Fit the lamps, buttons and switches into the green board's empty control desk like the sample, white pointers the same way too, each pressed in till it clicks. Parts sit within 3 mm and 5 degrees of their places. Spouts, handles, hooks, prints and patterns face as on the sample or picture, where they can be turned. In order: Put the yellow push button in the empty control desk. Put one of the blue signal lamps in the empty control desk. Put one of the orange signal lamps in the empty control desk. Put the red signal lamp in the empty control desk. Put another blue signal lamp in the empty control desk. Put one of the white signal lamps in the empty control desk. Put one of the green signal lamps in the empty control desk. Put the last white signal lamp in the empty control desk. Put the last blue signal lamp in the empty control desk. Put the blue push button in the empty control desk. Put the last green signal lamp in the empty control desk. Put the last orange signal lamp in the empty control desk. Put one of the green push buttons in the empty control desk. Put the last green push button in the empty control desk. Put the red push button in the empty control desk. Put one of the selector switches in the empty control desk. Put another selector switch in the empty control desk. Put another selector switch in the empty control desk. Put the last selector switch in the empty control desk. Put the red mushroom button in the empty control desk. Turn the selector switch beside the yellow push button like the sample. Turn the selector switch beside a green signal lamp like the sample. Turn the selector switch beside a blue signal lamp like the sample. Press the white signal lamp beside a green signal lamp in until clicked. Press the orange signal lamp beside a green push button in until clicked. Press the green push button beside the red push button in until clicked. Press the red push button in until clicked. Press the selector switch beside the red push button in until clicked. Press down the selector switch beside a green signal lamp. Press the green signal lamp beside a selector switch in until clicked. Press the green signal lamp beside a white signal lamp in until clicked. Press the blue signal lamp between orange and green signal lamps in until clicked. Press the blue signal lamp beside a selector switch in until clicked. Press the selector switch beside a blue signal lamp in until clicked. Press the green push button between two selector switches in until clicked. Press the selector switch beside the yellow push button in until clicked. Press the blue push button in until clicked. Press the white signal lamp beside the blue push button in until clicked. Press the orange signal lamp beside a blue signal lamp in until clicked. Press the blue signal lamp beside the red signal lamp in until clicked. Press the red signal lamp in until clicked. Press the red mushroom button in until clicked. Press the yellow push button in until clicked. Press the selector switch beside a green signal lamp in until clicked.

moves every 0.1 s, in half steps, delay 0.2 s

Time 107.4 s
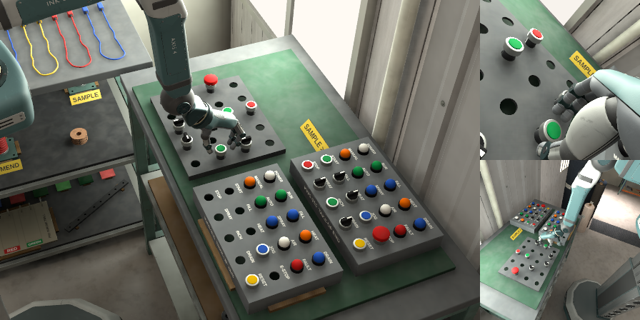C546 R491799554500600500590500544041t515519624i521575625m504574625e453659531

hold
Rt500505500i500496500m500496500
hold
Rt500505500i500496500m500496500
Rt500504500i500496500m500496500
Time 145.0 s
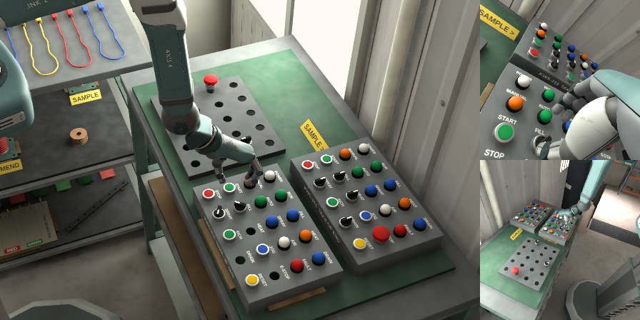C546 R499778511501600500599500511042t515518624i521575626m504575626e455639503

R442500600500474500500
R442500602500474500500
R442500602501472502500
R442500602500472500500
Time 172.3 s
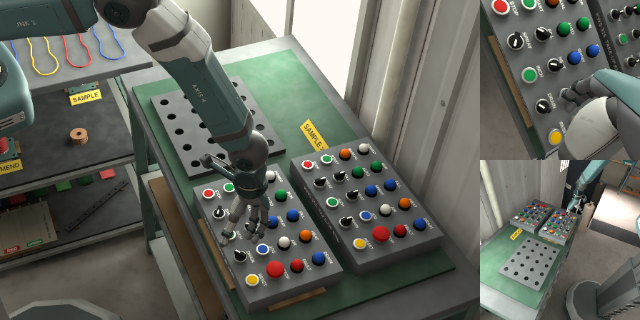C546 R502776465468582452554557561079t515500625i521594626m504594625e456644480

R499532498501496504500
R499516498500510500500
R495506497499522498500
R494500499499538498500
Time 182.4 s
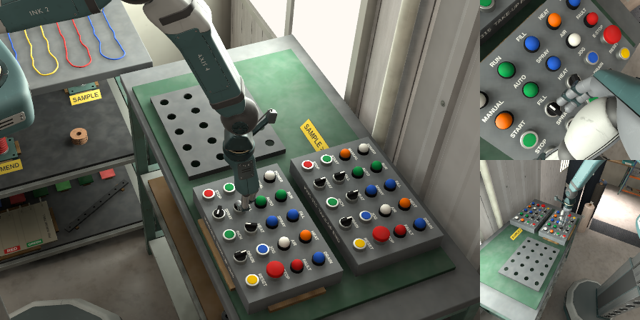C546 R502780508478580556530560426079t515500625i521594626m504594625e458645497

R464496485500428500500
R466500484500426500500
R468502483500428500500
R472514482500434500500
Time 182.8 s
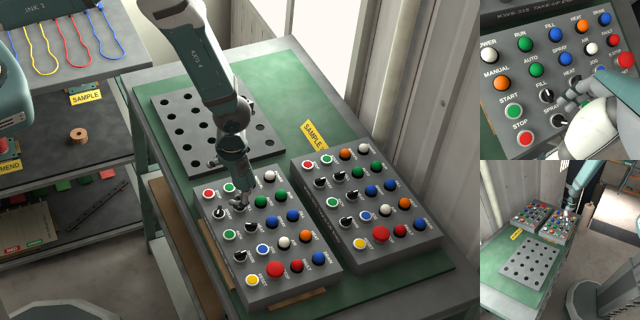C546 R493778504453580537563560451079t515500625i521594626m504594625e456640496

R479526484500446500500
R488530492500468503500
R496528498501486502500
R496518501500490500500
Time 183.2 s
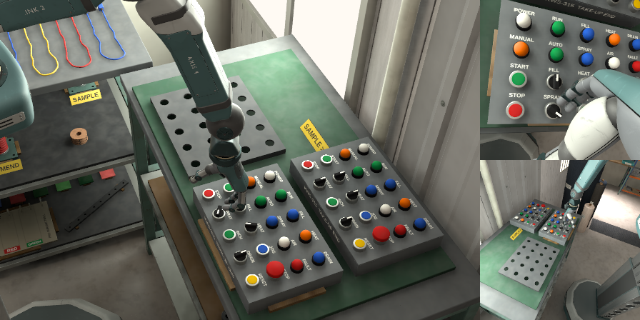C546 R487781500441580513578560483079t515500625i521594626m504594625e457641494

R492508499500482500500
R495500497500464500500
R495498494500448500500
R496500493500436500500
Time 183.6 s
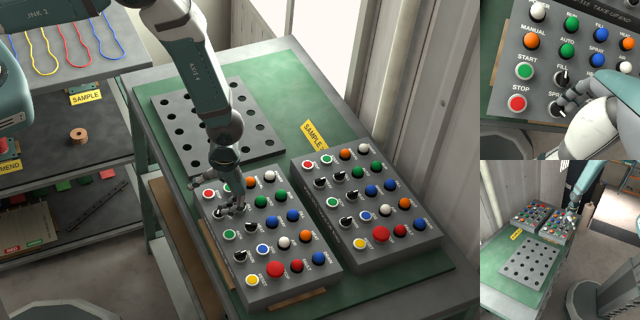C546 R486784500440580508579560490079t515500625i521594626m504594625e458645495

R499500493500432500500
R501500492500430500500
R502500490500430500500
R504500492500430500500
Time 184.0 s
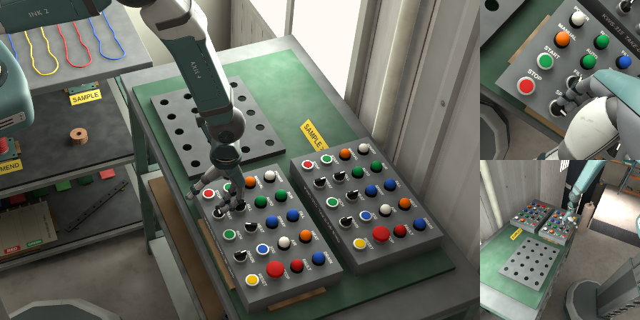C546 R486784497444580478574560529080t515500625i521594626m504594625e458645496

R505500493500428500500
R505500493500428500500
R505500493500430500500
R506500495500430500500
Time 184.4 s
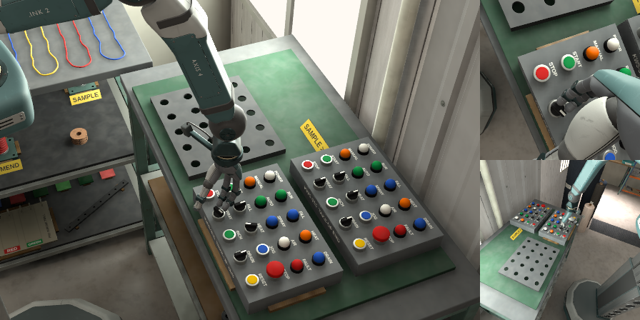C546 R488784494463580453550560563080t515500625i521594626m504594625e458645497

R507500496500430500500
R507500496500428500500
R509500498500430500500
R509498498500434500500
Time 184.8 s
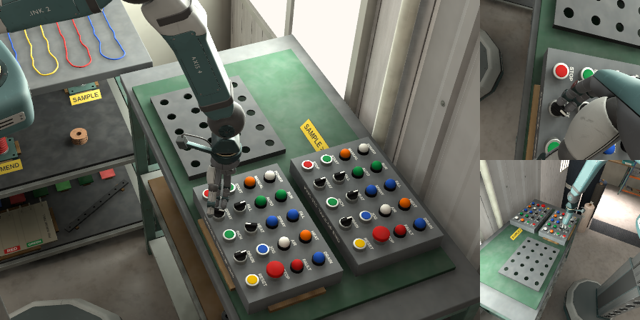C546 R490784493491580440512560579080t515500625i521594626m504594625e458645498

R507498499500440500500
R506500501500454500500
R503500500500472500500
R500500500500486500500
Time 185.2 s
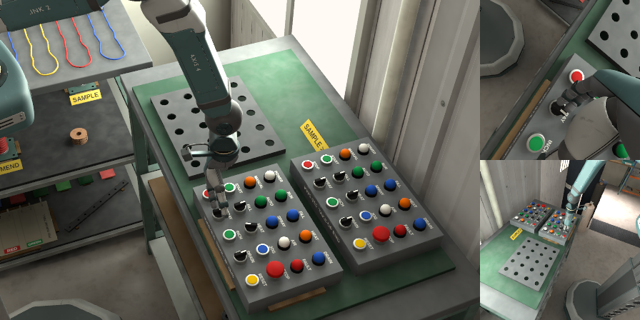C546 R493784492519580443475560576080t515500625i521594626m504594625e458644499

R500500500
hold
hold
R500500503
R498496507
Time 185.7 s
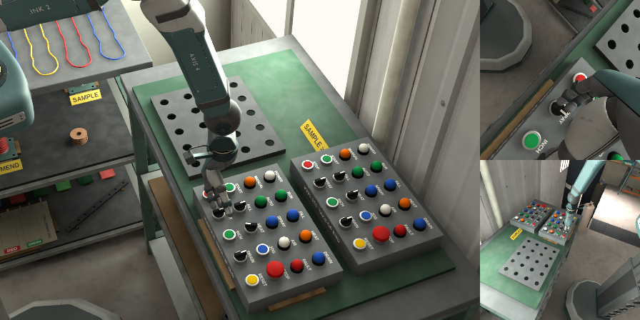C546 R493784493524580445468560573080t515500625i521594626m504594625e458644500

R500482503
R506468498500506500500
R526468484500522500500
R546476475500538500500
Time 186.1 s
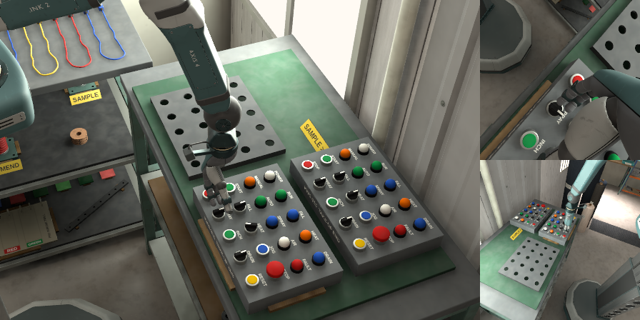C546 R493782493524580445469560573080t515500625i521594626m504594625e457643500

R557490468500546500500
R560500469500546500500
R552514472500540500500
R540528480500532500500
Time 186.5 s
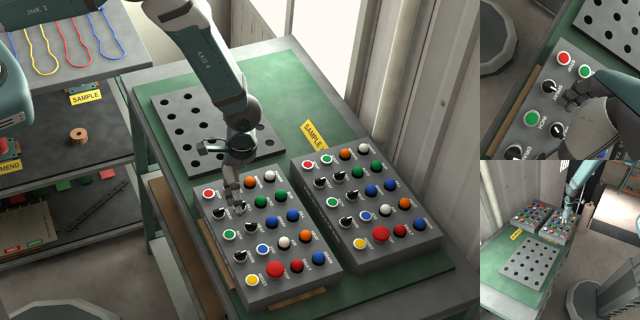C546 R502778488508580440490560579080t515500625i521594626m504594625e457643496

R522532489500518500500
R507526496500508500500
R500514497499510498500
R496504495499520498500
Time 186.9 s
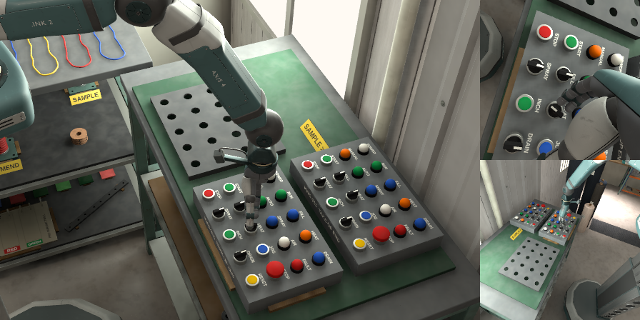C546 R509783484495580440505560580080t515500625i521594626m504594625e460653493

R495500497500536500500
R493500498500552500500
R494500502500564500500
R494500505500568500500
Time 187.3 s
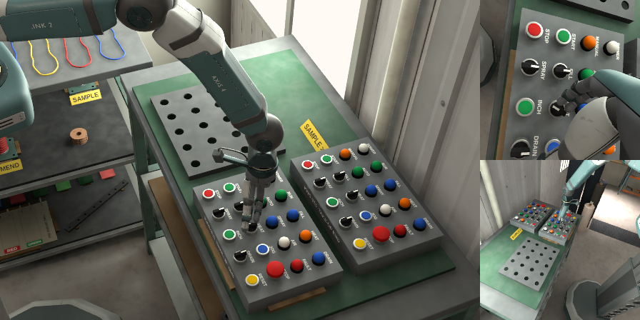C546 R508784483484580442521560577080t515500625i521594626m504594625e460654492

R494500505500570500500
R495500507500570500500
R495500507500570500500
R496500508500570500500
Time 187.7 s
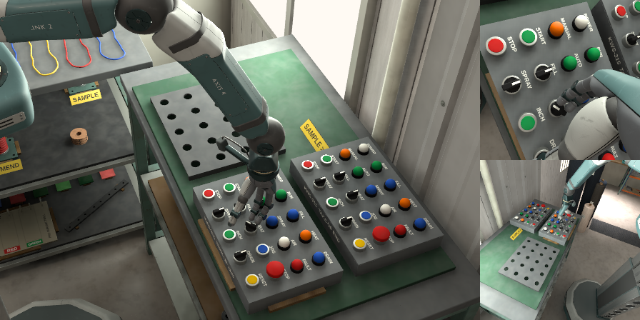C546 R506784485460580454552560561080t515500625i521594626m504594625e461655491

R498500507500570500500
R499500508500572500500
R499500508500570500500
R499500508500570500500
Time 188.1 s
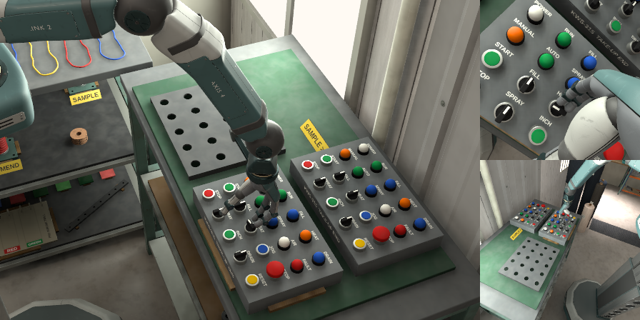C546 R504784487443580480575561527080t515500625i521594626m504594625e460655490

R502500509500570500500
R504500507500570500500
R504500507500570500500
R504500507500568500500
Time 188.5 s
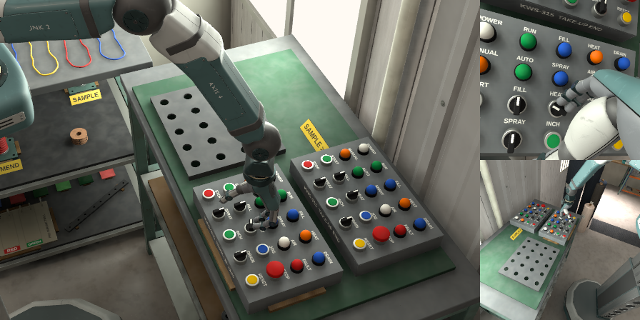C546 R505784491441580515577560481080t515500625i521594626m504594625e460654489

R505500506499568498500
R507500505500568500500
R507500505500566500500
R508500504500558500500
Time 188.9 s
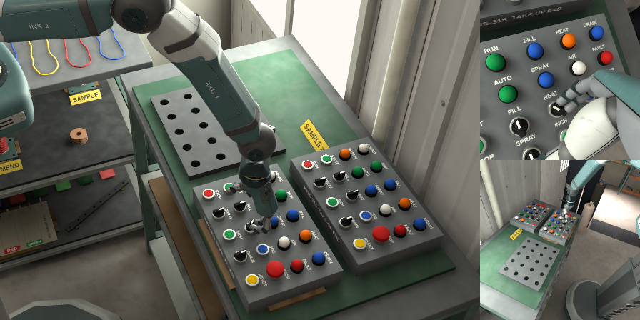C546 R506784493456580541558560445080t515500625i521594626m504594625e460652488

R505500503500542500500
R501500502500528500500
hold
R500500500500504500500
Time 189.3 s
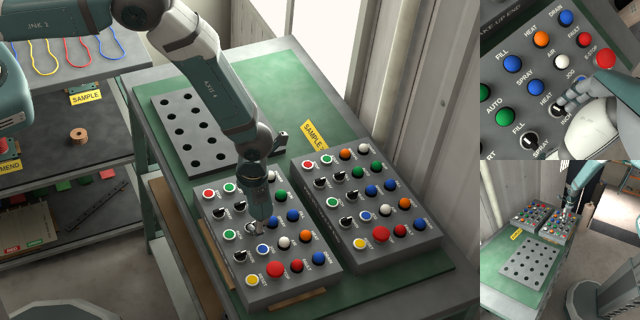C546 R508784494473580554536560429080t515500625i521594626m504594625e460652488

hold
hold
R501500502500508500500
R503500500500516500500
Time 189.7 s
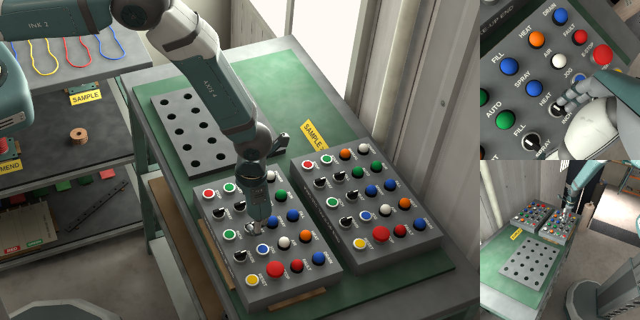C546 R508784494476580555531560427080t515500625i521594626m504594625e460651488

R503500500500512500500
R500500500
hold
hold
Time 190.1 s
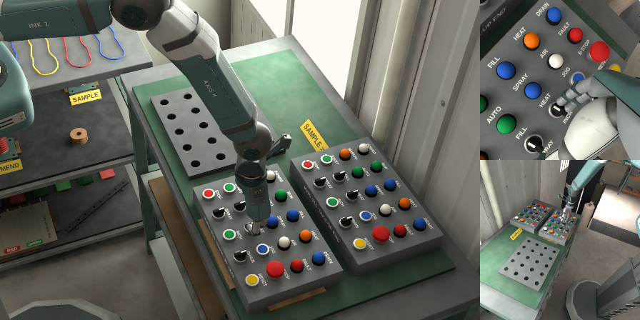C546 R509784494481580557526560424080t515500625i521594626m504594625e460651488

R500500500500504500500
R500500500500508500500
hold
hold
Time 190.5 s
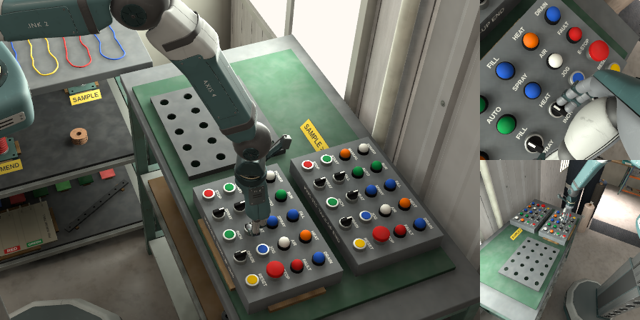C546 R509784494482580557524560424080t515500625i521594626m504594625e460651489

R502498496
R503494495500502500500
R502478499500498497500
R499464506499492493500
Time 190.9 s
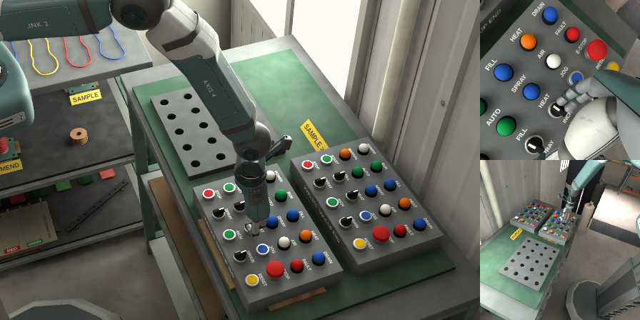C546 R509784494483580558523560423080t515500625i521594626m504594625e459651488

R497468521498472481500
R495486538496452470500
R497502547491442464500
R503512547488440461500
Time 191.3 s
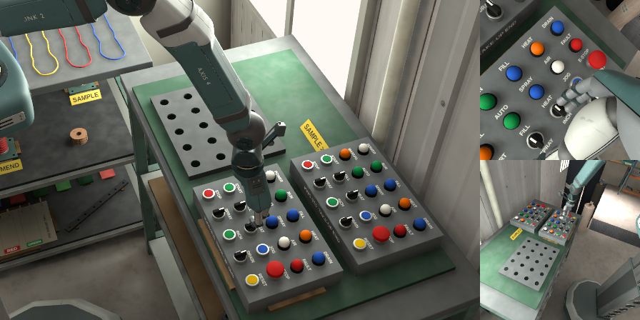C546 R509778496483582554539556427080t515500625i521594626m504594625e458645489

R508514548485440460500
R512514549483442460500
R516512554481442458500
R519510557478444458500
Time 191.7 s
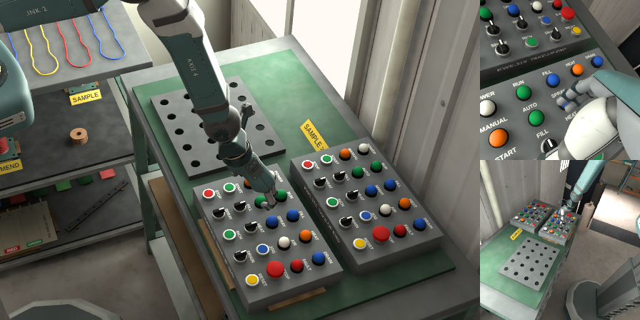C546 R510781506487591539580533450080t515500625i521594626m504594625e457643495

R522508557476446455500
R523506559474448456500
R525504562472450456500
R524504561473454458500
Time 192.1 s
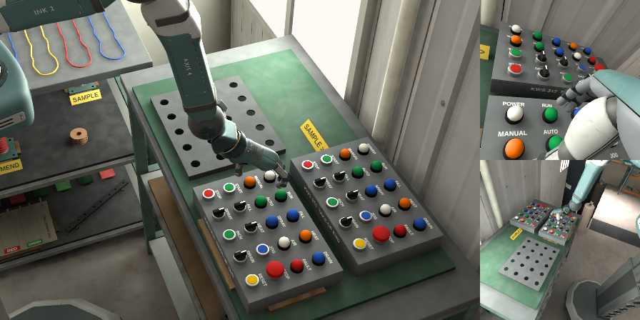C546 R515783516504598520599499485080t515500625i521594626m504594625e458648503

R518508547479468468500
R510512531488480479500
R504508515494492489500
hold
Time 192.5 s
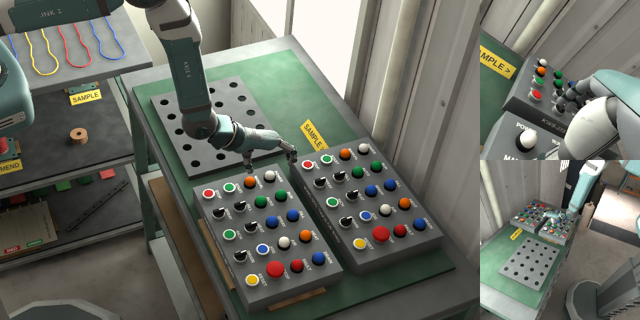C546 R520784527526596507595473517080t515500625i521594626m504594625e459655510

R501500502502500499500
hold
R500500500500500500500
hold
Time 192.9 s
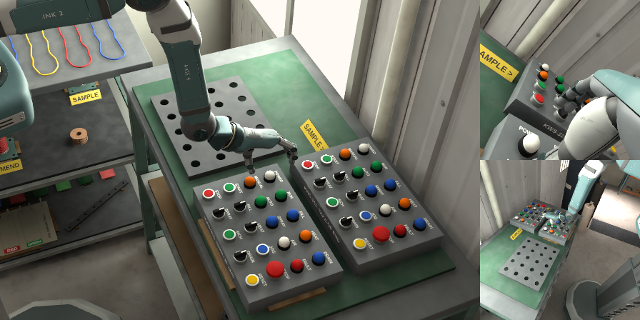C546 R521785528529595506594470519080t515500625i521594626m504594625e459658511

Rt517509501i501508498m500504500
Rt545534494i502521493m500515499
Rt557560478i504540480m500535494
Rt539579459i504539476m500545485
Rt502576454i503524482m500538483
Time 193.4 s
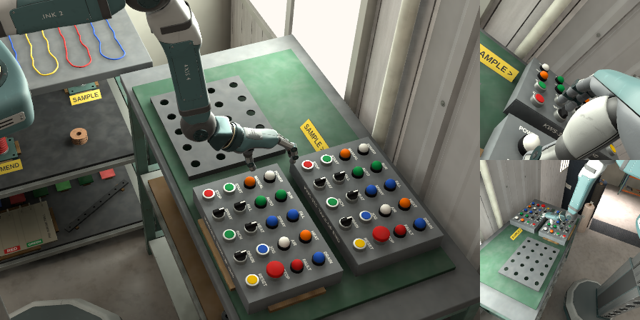C546 R521785528529595506594470519079t523503626i522598625m504596625e459658511

Rt485550467i502510491m500522487
Rt481525484i501505494m501509492
Rt492504499i497494506m500495503
Rt495488509i491464524m499453519
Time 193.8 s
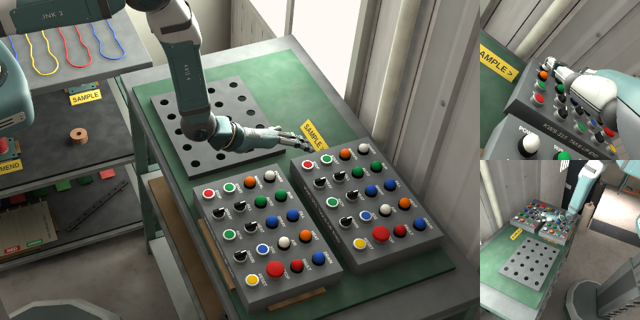C546 R521785528529596506594470519032t568596578i526639602m504647609e459658511

Rt489472514i491428529m500409500
Rt478459510i495420517m502409467
Rt467454496i499439502m503441452
Rt475467494i500470496m502480466
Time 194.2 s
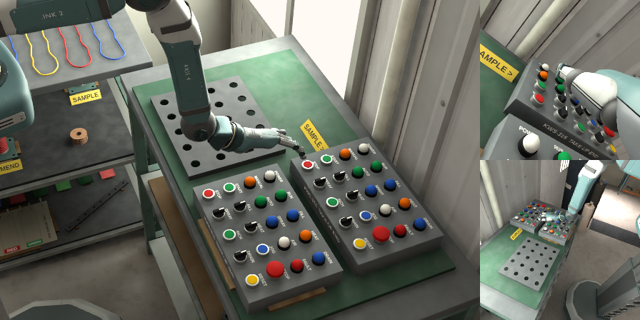C546 R521785528529596506594470519000t555591585i518609622m503603626e459658511

Rt485482495i500489497
Rt494495497m500499494
R500502500t497498499i500498500
R500512500t498497498i500502501
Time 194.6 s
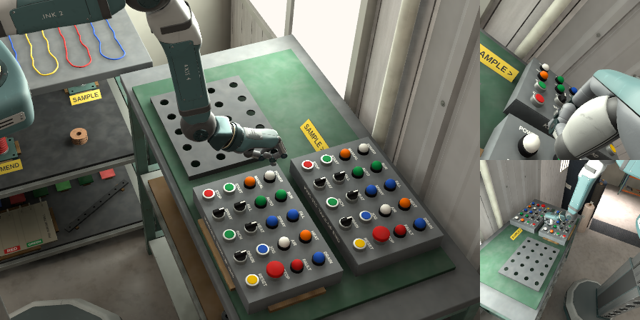C546 R521785528529596506594470519000t526549583i517552626m506544579e459658511

R500524500i500501500
R500524500i500498499m500500499
R498518501
R497518500i500498499
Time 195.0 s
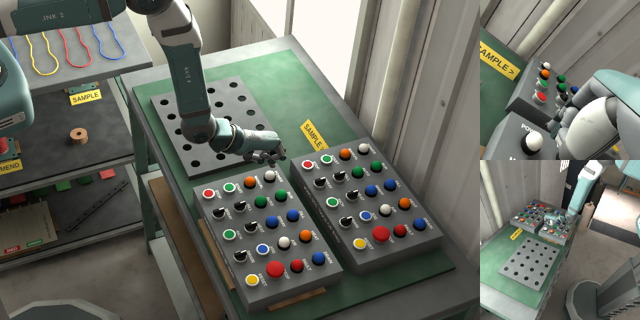C546 R521788528529595506594470519000t522545580i517550625m506544575e460660511

R497524500i500497499
R497526500
R496524498i500500501
R493524498
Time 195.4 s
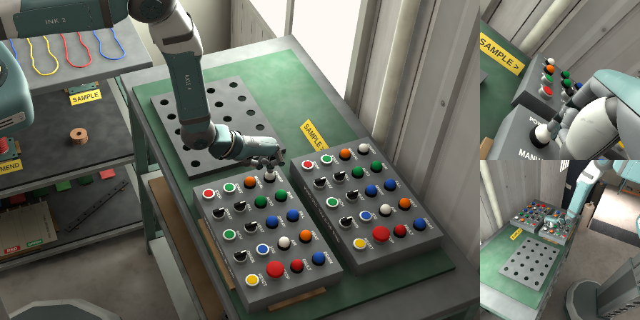C546 R521792528529595506594470519000t521544580i517547624m506544574e460664511

R496518498
R500496500i500499500
R500474500
R486470493
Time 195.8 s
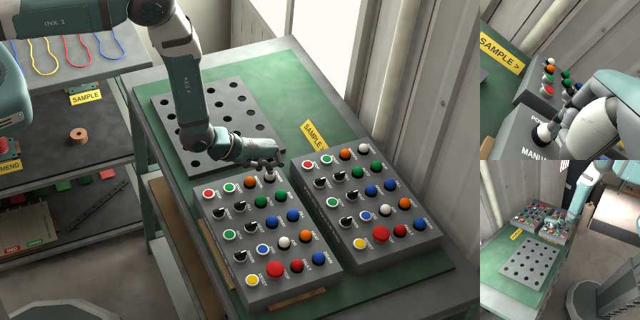C546 R520793528530595506593469519000t521544580i517548625m506544574e460666512

R467478486500502500500
R451492478
R446500475500502500500
R459508482
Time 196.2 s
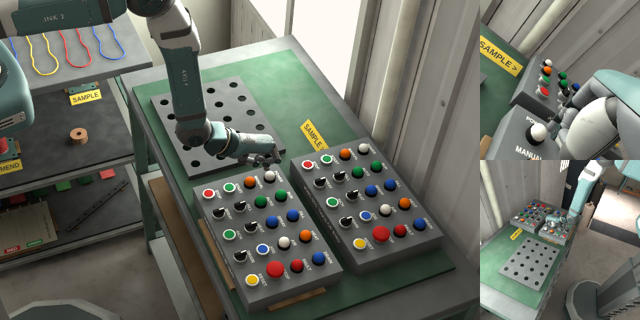C546 R517788526529595506594470519000t521544580i517547624m506544574e460660511

R480514491
R493522498
R497528500
R499526498
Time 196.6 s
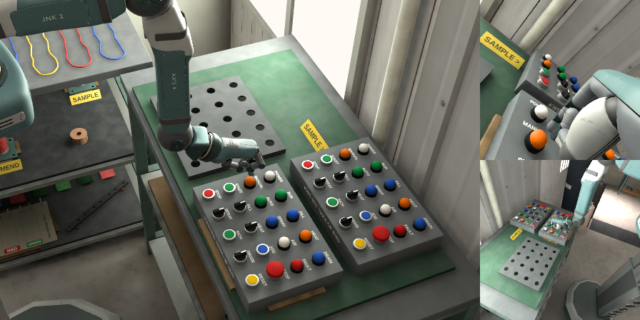C546 R509789523529595505594470518000t521544580i517548624m506544574e460660510

R496522498
R496522498500500503500
R497516500
R502496499
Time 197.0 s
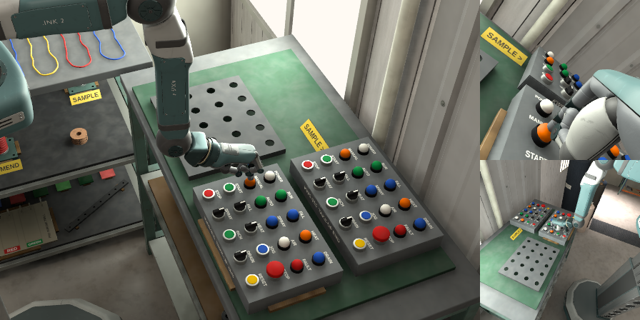C546 R508793523530595506593469517000t521544580i517549625m506544574e461664510

R502476499
R489470493
R467478486500502500500
R448494478500504500500
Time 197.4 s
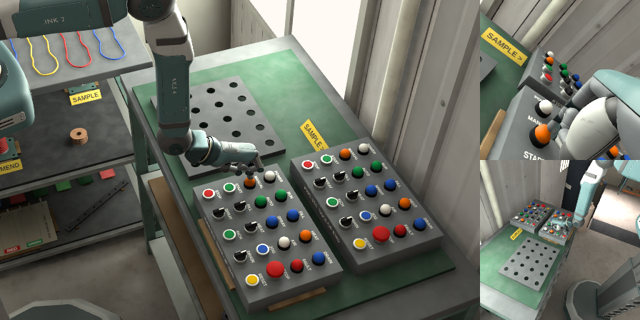C546 R509791523529596505594471517000t521544580i517548625m506544574e460661510

R444508476
R462518482500502500500
R482524491
R492528496
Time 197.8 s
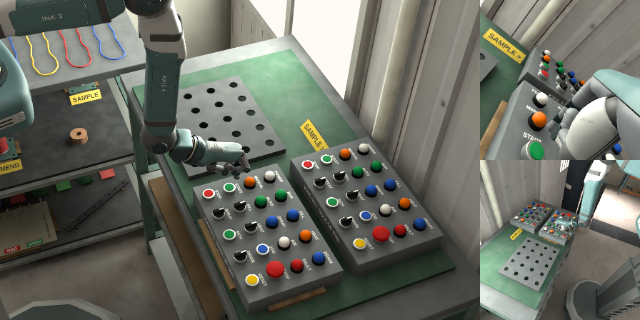C546 R501788519529596505594470516000t521544580i517548625m506544574e460659508

R496528498
R496526498
R493526498
hold
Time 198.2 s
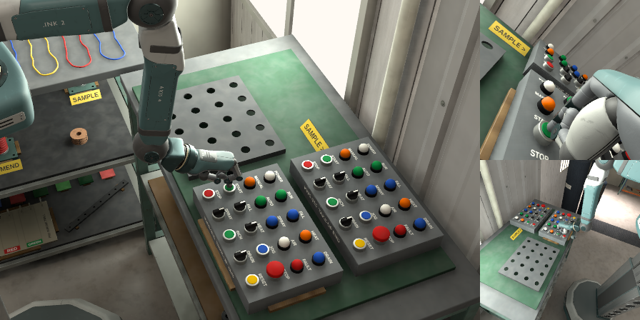C546 R497794518530595505594470515000t521544580i517547624m506544574e461664508

R499520498
R504500499
R504478499
R491472492500502503500i500497499
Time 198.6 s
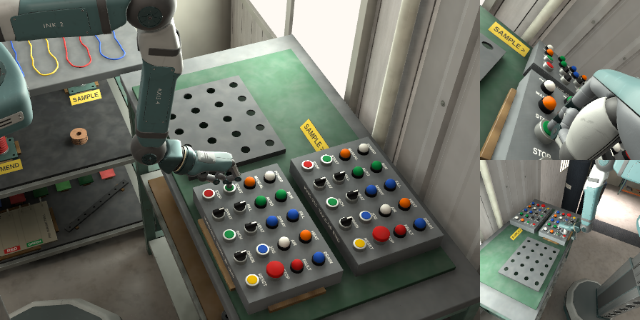C546 R496794518531595505594469515000t521544580i517550625m506544574e461665508

R469478484500502500500i500499500
R448490478500504500500
R444498476500504500500
R460508483i500501500
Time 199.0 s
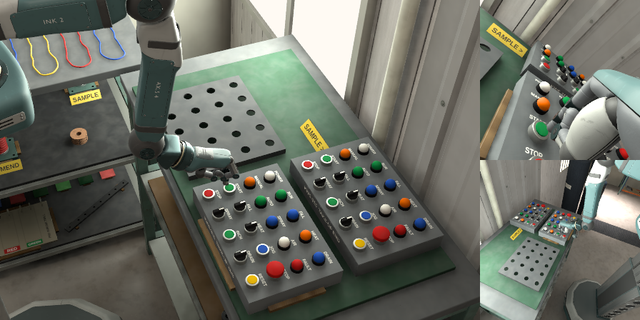C546 R493790516529596505594470514000t521544580i517547624m506544574e461661507

R482516491
R492524496
R496526498i500502501
R496526498i500502501
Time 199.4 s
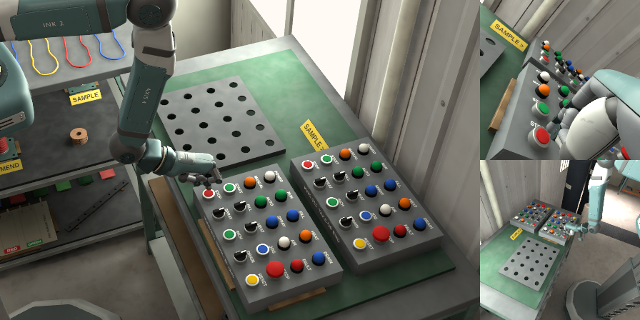C546 R485791513529596504595470513000t521544580i518545624m506544574e461663506

R494524499
R496524498i499502501
R500520500
R504494499
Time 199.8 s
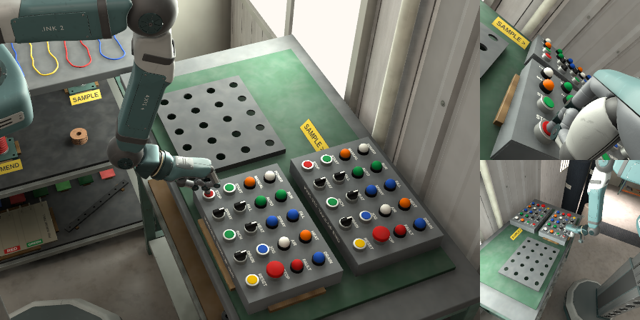C546 R484794512530595504594469512000t521544580i518547624m506544574e462667506

R509468495i499502501
R516456479498506501500i500501500
R518464459500512500500
R526482440500516500500
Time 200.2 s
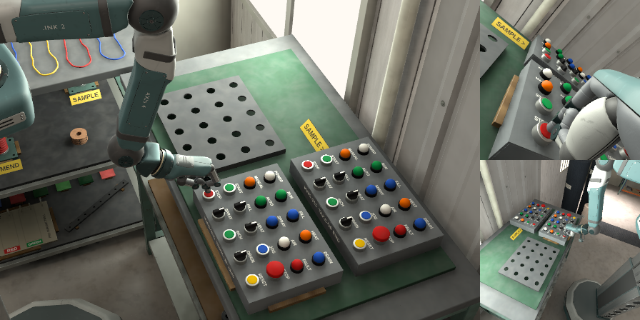C546 R484793512530595504595470512000t521544580i517547624m506544574e461664505

R532494432500518500500
R523502450500514500500
R510508474
R501512492
